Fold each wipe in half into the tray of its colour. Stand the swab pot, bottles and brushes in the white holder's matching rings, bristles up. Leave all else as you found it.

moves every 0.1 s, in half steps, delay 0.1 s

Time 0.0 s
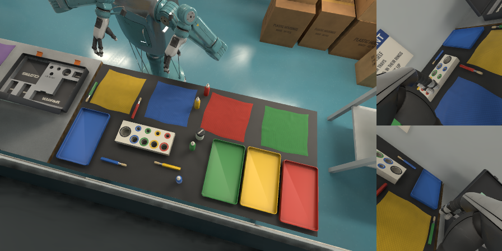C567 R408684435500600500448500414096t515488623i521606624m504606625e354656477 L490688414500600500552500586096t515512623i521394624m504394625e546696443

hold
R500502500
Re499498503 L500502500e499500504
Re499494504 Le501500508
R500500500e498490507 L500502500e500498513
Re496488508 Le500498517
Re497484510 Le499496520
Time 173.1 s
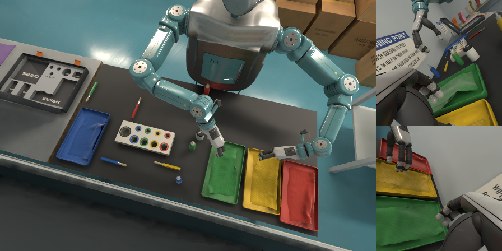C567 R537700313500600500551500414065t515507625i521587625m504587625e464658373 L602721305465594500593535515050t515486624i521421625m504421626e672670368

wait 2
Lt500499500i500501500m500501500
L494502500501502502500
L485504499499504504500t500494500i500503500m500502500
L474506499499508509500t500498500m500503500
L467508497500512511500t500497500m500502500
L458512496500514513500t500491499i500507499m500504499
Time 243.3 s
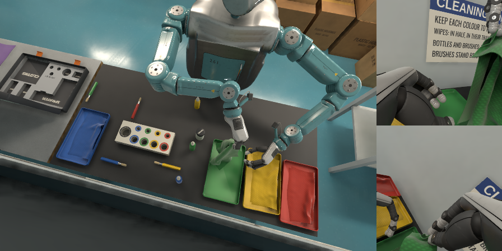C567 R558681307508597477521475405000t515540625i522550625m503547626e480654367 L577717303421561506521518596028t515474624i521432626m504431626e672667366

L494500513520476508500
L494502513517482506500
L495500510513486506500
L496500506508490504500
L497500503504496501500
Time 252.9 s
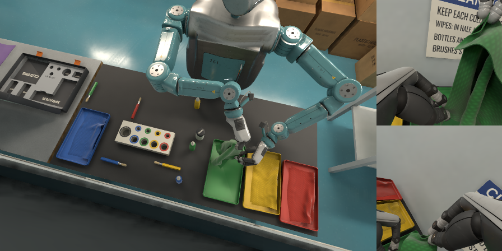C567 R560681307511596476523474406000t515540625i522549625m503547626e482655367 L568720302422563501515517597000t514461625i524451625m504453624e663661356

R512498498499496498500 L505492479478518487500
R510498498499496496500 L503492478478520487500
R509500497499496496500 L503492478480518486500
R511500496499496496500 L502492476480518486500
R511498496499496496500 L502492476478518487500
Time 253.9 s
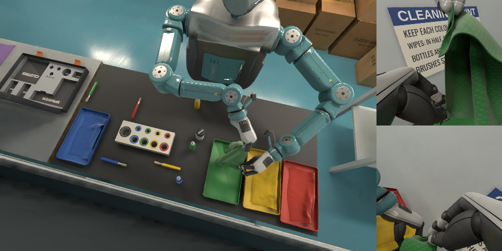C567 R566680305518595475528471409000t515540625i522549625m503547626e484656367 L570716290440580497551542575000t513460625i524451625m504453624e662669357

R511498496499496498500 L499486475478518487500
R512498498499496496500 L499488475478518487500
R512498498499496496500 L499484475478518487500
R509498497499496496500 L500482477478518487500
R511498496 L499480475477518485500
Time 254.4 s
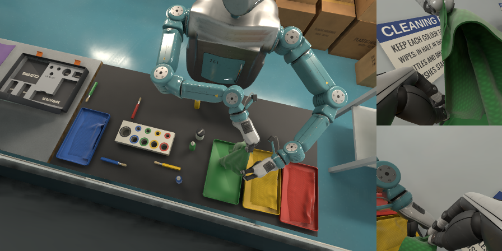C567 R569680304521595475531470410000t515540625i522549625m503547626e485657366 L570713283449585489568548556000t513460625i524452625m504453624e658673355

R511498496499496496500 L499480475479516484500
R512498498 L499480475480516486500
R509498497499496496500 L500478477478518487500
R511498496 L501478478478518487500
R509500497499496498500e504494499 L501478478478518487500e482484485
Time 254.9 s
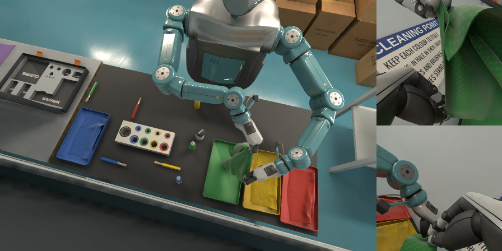C567 R572679303524594475533468411000t515540625i522549625m503547626e487658366 L571707276458588480581547535000t513460625i524452625m504452625e652672351

R512498498499496498500e502488499 L499476481478518487500
R512498498499496496500e502488499 L500476483477518485500
R512498498499496496500e502488499 L499476481477518485500
R512498498499496496500e504488499 L501472478480518486500
R518498496e512486498 L504460475486512490500
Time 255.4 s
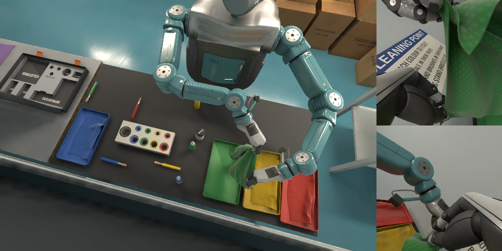C567 R576679302528593475535466413000t515540625i522549625m503547626e488655366 L571700270466588467592539509000t513460625i524452625m504452625e647667346

R526496495e522482496 L507446472492506495500
R531494493e528474496 L512434470
R535496491e533468498 L515430471
R533494490e534468500 L515436477500500500500
R531494493e532480501 L515446484
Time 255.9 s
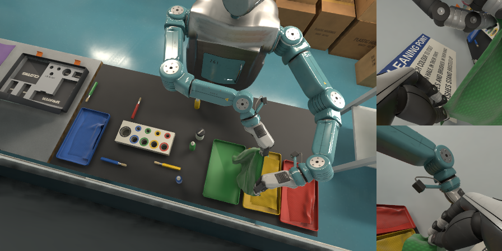C567 R583678300528593475535466413000t515540625i522549625m503547626e494650365 L574685263467588465593537505000t513460625i524452625m504452625e642661343

R526498495 L515460488
R518500496 L511472490
R511498500 L504486494
hold
hold
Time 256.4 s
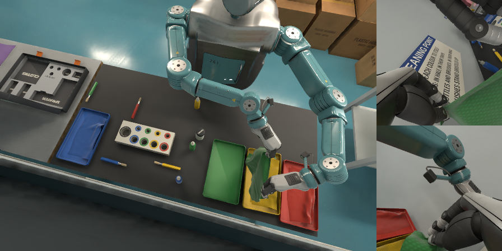C567 R587677299528593475535466413000t515540625i522549625m503547626e500647366 L577678261467588465593537505000t513460625i524452625m504452625e640656341

L499500498
R501502504
hold
hold
hold
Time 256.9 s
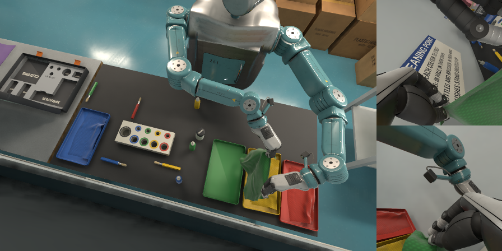C567 R587677299528593475535465413000t515540625i522549625m503547626e500647366 L577677261467588465593537505000t513460625i524452625m504452625e640656341

hold
hold
hold
hold
hold
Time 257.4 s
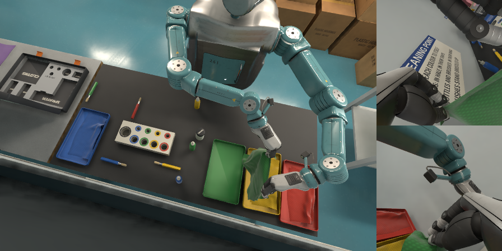C567 R587677299528593475535465413000t515540625i522549625m503547626e500647366 L577677261467588465593537505000t513460625i524452625m504452625e640656341

hold
hold
hold
hold
hold
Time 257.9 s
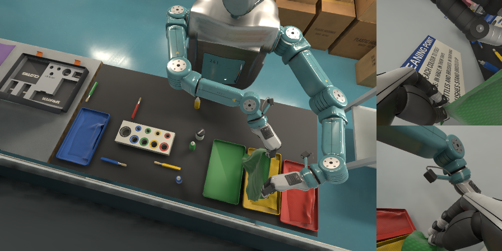C567 R587677299528593475535465413000t515540625i522549625m503547626e500647366 L577677261467588465593537505000t513460625i524452625m504452625e640656341

hold
hold
hold
hold
hold
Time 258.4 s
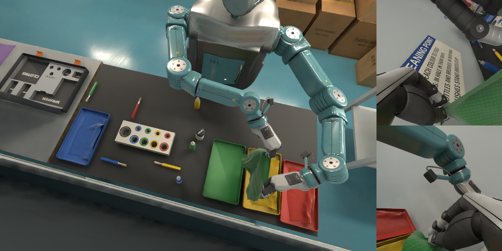C567 R587677299528593475535465413000t515540625i522549625m503547626e500647366 L577677261467588465593537505000t513460625i524452625m504452625e640656341

hold
hold
hold
hold
hold
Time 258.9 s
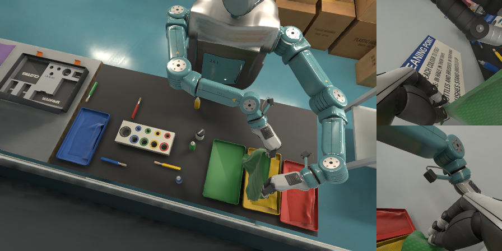C567 R587677299528593475535465413000t515540625i522549625m503547626e500647366 L577677261467588465593537505000t513460625i524452625m504452625e640656341

hold
hold
hold
hold
hold
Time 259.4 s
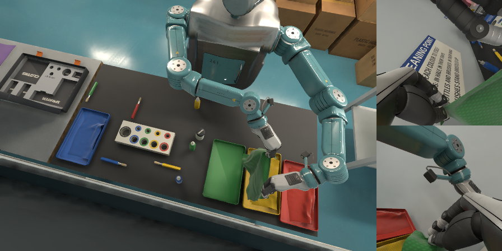C567 R587677299528593475535465413000t515540625i522549625m503547626e500647366 L577677261467588465593537505000t513460625i524452625m504452625e640656341

hold
hold
hold
hold
hold
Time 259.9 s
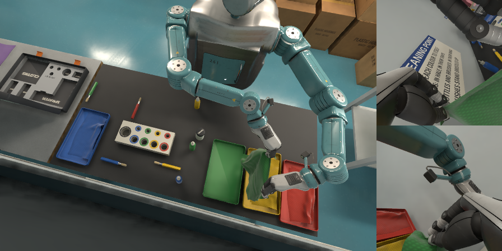C567 R587677299528593475535465413000t515540625i522549625m503547626e500647366 L577677261467588465593537505000t513460625i524452625m504452625e640656341

hold
hold
hold
hold
hold
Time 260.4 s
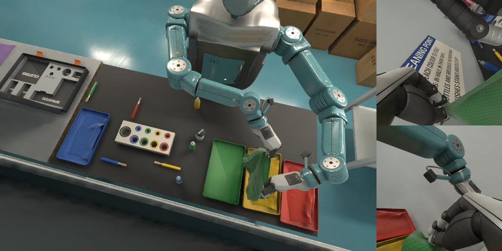C567 R587677299528593475535465413000t515540625i522549625m503547626e500647366 L577677261467588465593537505000t513460625i524452625m504452625e640656341

hold
hold
hold
hold
hold
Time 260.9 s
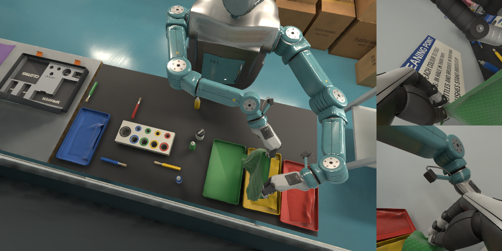C567 R587677299528593475535465413000t515540625i522549625m503547626e500647366 L577677261467588465593537505000t513460625i524452625m504452625e640656341

hold
hold
hold
hold
hold
hold
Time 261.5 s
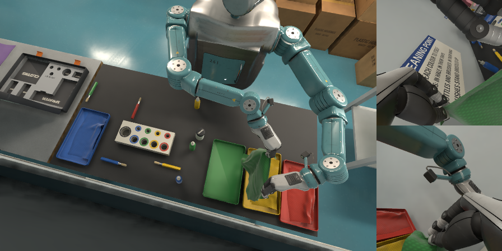C567 R587677299528593475535465413000t515540625i522549625m503547626e500647366 L577677261467588465593537505000t513460625i524452625m504452625e640656341

hold
hold
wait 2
R501504504 L498504501
R499508503 L498508501
R497514503 L501514502
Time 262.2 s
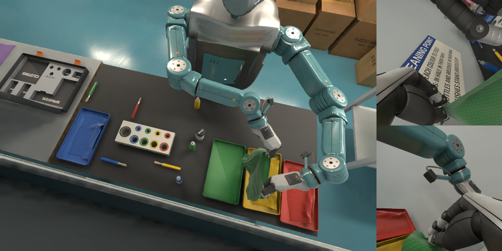C567 R587677299528592475535465413000t515540625i522549625m503547626e500647366 L577677261467588465593537505000t513460625i524452625m504452625e640656341

R495518504 L501518504
R493522505 L498520505
R489524504 L491524505
R482526504 L485526505
R479526506 L481526507
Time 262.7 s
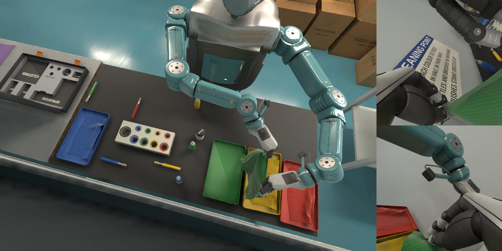C567 R585683299528593475535466413000t515540625i522549625m503547626e496651365 L576682263467588465593537505000t513460625i524452625m504452625e642659342

R475522507 L475524507
R473518508 L471520508
R471518508 L470518507
R471518508e467504503 L470518507
R471518508 L470518507
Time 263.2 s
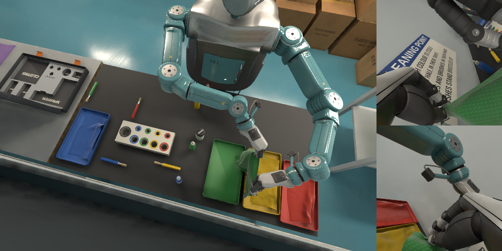C567 R579688301528593475535466413000t515540625i522549625m503547626e490654366 L570688264467588465593537505000t513460625i524452625m504452625e641662342

R471518508 L471518508
R471518508 L471518508
R471518508 L471518508e490502497
R471518508 L470518507
R471518508 L470516507
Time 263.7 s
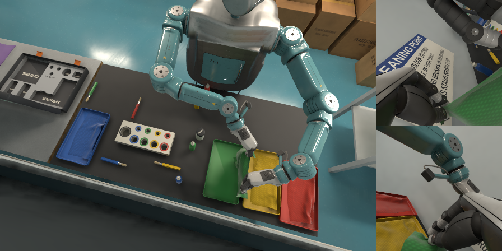C567 R571692303528593475535465413000t515540625i522549625m503547626e482656367 L562692266467588465593537505000t513460625i524452625m504452625e638664342

R471520508 L471520508
R470520507 L472520506
R473520508 L473518508
R473518508 L471518508
R471518508 L471518508
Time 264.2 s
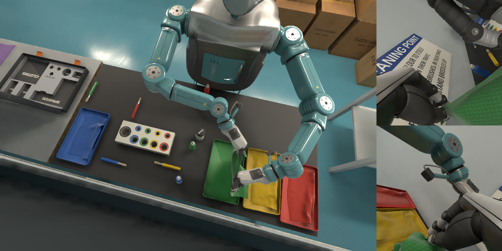C567 R563698305528593475535466413000t515540625i522549625m503547626e473660370 L554698269467588465593537505000t513460625i524452625m504452625e634666341

R471520508 L472520506
R471520508 L472518506
R473518508e474504511 L470518507
R471518508e474502511 L470518507
R470516507 L471518508
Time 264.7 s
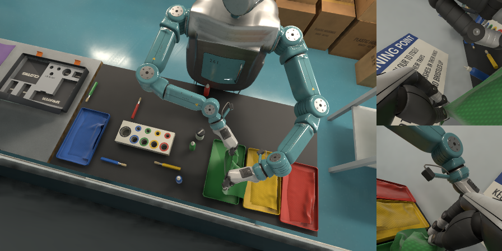C567 R556703307528593475535465413000t515540625i522549625m503547626e466662373 L546703270467588465593537505000t513460625i524452625m504452625e630668340

R471518508 L471518508
R471516508 L470516507
R473516508 L472514506
R477514506 L477512506e486498497
R481512505 L481510505
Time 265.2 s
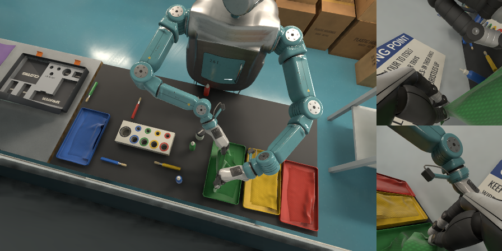C567 R549707309528593475535466413000t515540625i522549625m503547626e461665376 L539707272467588465593537505000t513460625i524452625m504452625e626670340

R485508505 L484508504
R489506504 L488508502
R492504503 L492506503
hold
R498502501
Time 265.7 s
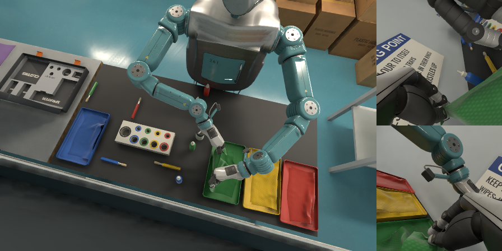C567 R545709310528593475535466413000t515540625i522549625m503547626e458666378 L536709273467588465593537505000t513460625i524452625m504452625e624670340

hold
hold
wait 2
R504500499 L501502497
R509502497 L504504499
R516506496 L508508497
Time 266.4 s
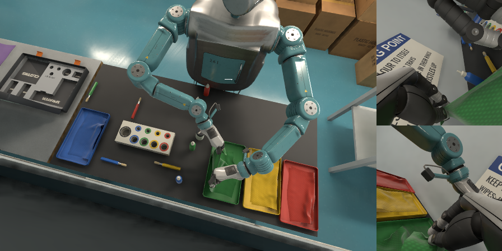C567 R545709309528593475535466413000t515540625i522549625m503547626e459666377 L536709273467588465593537505000t513460625i524452625m504452625e624671340

R520508497 L511510496
R523508494 L513514495
R525510493 L514516497
R528514494 L518518496
R525518493e524508489 L521518492
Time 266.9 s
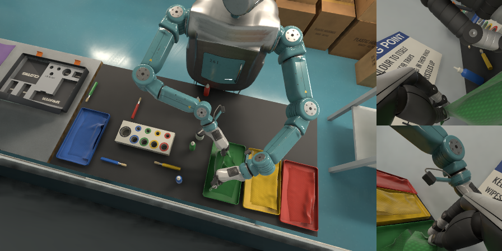C567 R551712308528593475535466413000t515540625i522549625m503547626e464669375 L539713272467588465593537505000t513460625i524452625m504452625e625673341

R523520494 L521518492
R521520494 L521518494
R522522496 L521518494
R522522496 L521518494
R519520495 L519516495
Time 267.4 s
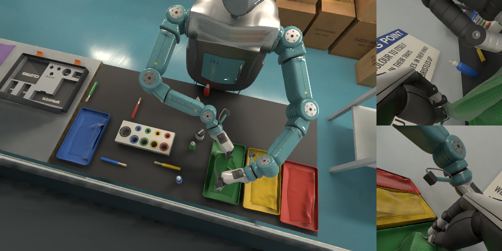C567 R557717307528593475535466413000t515540625i522549625m503547626e469671373 L545717271467588465593537505000t513460625i524452625m504452625e627676341

R518516496 L515512495
R512510498 L511510496
R508508499 L508508497
hold
R503502501
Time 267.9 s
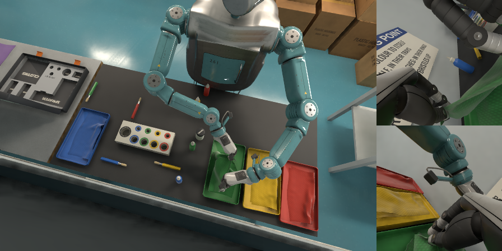C567 R560720306528593475535466413000t515540625i522549625m503547626e473674373 L548720270467588465593537505000t513460625i524452625m504452625e628678342

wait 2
R500500500
hold
L500500500
R502502499500498500500 L502502499
R504506499500496500500 L506506498
R508510499499494503500 L509512497503500501500
R510516498499494503500 L513516495
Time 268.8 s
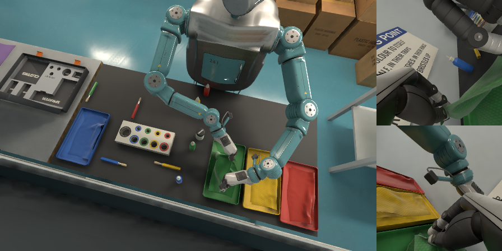C567 R561721305529593475537466414000t515540625i522549625m503547626e474674373 L549721270467588465593537505000t513460625i524452625m504452625e628678343

R512520498499492503500 L518518496503502501500
R514522497499490504500 L519522495503502503500
R516522496499488504500 L521524494503502503500
R516524496499488504500 L521526492505500502500
R513526495499490503500 L521526492505500502500
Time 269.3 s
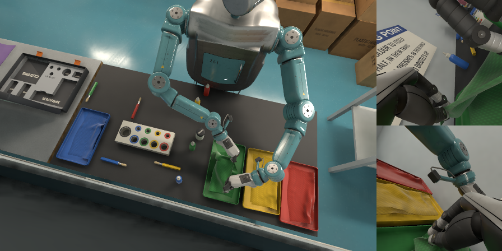C567 R565727305527593477546466418000t514540625i522549625m503547626e479675371 L554727268464588469592539506000t513460625i524452625m504452625e626682344

R511526496499492503500 L519526493505502502500
R510528498499492503500e518500496 L517528494
R508528497501494502500 L515530495503500503500
R506526498501494502500 L513528495505500502500
R504524499 L511524496
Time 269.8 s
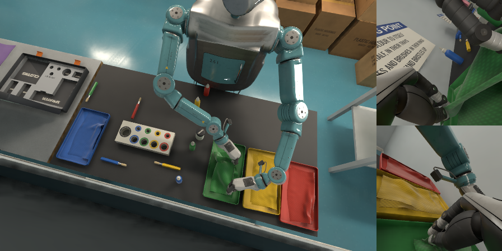C567 R567734304527594478552467421000t514541625i522549625m503547626e482675371 L558734267462588472591542507000t513460625i524452625m504452625e621683344

R502520499499496503500 L509518497503502501500
R503516501 L508516497
R502512499500498500500 L504512499503500501500e455482493
R502510499500498500500 L503510501e457482494
L503504501e471488498
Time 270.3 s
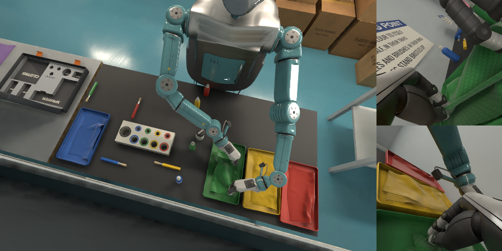C567 R568738303526594479554467423000t514541625i522549625m503547626e485677371 L560738267460588475590543507000t513460625i524452625m504452625e611681342

Le489496500
hold
hold
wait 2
Ri497488495m502493496
Rt502515494i498493497m501498497
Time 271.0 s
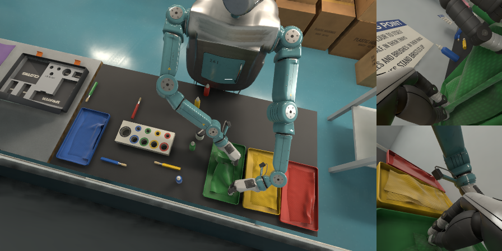C567 R568739304526594479555467423000t514541625i522549625m503547626e485677371 L560739267461588475590542507000t513460625i524452625m504452625e608680342

Rt501499498i500507500m501511500
Rt501485500i501514500m500523502
Rt501483500i500520501m501518500
Rt501484500i500518499m501513499
Rt500493500i500509500
